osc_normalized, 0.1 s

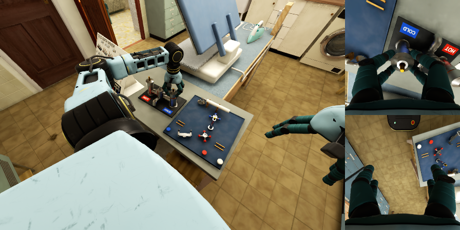R 411 -18 332, 0 0 -100, 0 100 0, 112, tips 19 -66 131, 19 66 131, -19 66 131, -19 -66 131. L 415 492 119, 0 -1 -100, -65 76 -1, 29, tips 19 22 131, 19 -23 131, -19 -22 130, -19 22 131. Base. Head 54 53. Camera 97 62 634, 35 48 -81, 81 -59 0

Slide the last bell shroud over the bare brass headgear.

[0.000, 0.000, 0.000, 0.000, 0.000, 0.000, -1.00, 0.000, 0.000, 0.000, 0.000, 0.000, 0.000, 0.000, 0.000, 0.000, 0.000, 0.000, 0.000, 0.000, 0.000, 0.000, 0.000, 0.000, 0.000, 0.75, 0.000, 0.000, 0.000, 0.000, 0.000, 0.000, 0.000, 0.000, 0.000, 0.000, 0.000, 0.000, 0.000, 0.000, 0.000, 0.000, 0.000]
